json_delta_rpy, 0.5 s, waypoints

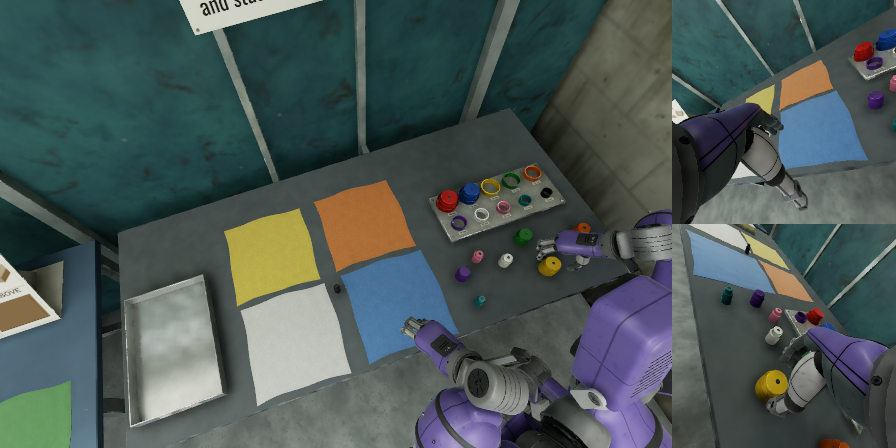R 409 -199 58, -1 0 -100, 93 37 -1, 60, tips 15 9 124, 24 84 126, 6 84 125, -10 40 66. L 451 236 176, 0 0 -100, -100 0 0, 96, tips 15 12 123, 21 -106 124, 4 -106 125, -13 -107 122. Base. Camera 440 429 989, 41 -23 -88, -61 -79 -8

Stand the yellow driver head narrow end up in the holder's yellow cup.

{"right": {"position": {"x": 0.2, "y": 0.2, "z": -16.1}, "rotation": {"roll": 0.0, "pitch": -0.1, "yaw": 0.0}, "grip": 0.63, "thumb": {"thumb_x": 0.0, "thumb_y": -0.3, "thumb_z": 0.0}, "index": {"index_x": 0.0, "index_y": 0.5, "index_z": 0.0}, "middle": {"middle_x": -0.1, "middle_y": -0.7, "middle_z": 0.0}, "ring": {"ring_x": 0.0, "ring_y": 0.3, "ring_z": -0.4}}, "base": {"forward": -0.2, "left": -0.1, "turn_left": 0.0}}
